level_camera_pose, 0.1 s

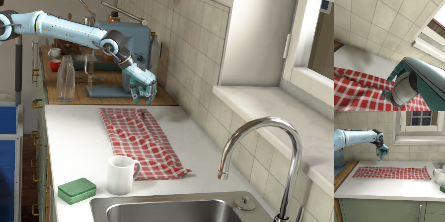R -27 589 1731, 4 99 10, 100 -4 0, 14, tips 18 33 148, 18 78 149, 7 51 88, -12 48 79, -25 46 71. Camera 711, 4 34 94, 99 -11 0
R493647683504599510600496500014t500500500i500500500m500500500r500500500l500500500

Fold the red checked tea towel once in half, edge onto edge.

R492648693501600505598498520014i500501500l499500500
